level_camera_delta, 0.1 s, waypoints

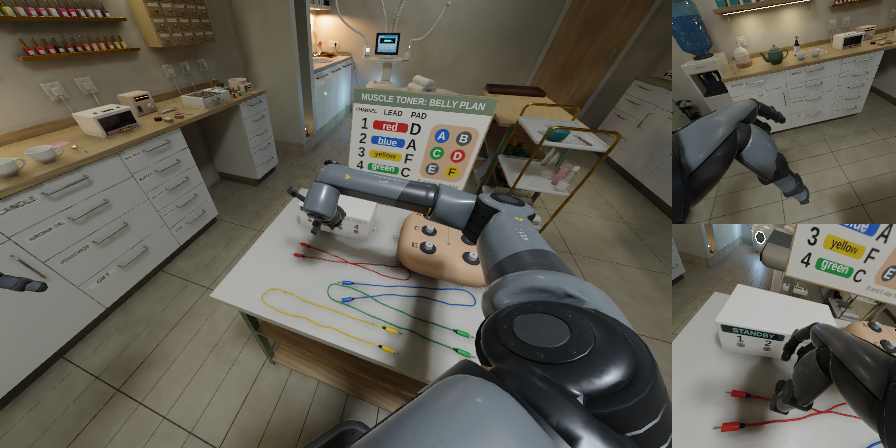R -43 490 531, -31 94 15, 61 7 79, 17, tips 17 22 108, 26 67 109, 6 44 75, -13 40 67. L -565 328 223, 6 88 48, 97 6 -22, 71, tips 17 13 122, 29 -105 124, 6 -44 75, -13 -40 67. Base. Head -27 42. Camera 594, 0 67 74, 100 0 0

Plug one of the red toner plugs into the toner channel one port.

R462556494497505499491t501505499i500494498m500500498r500500500 L500499500500500500501t500500500i500499500m500500500r500500500 B499500500 E501500
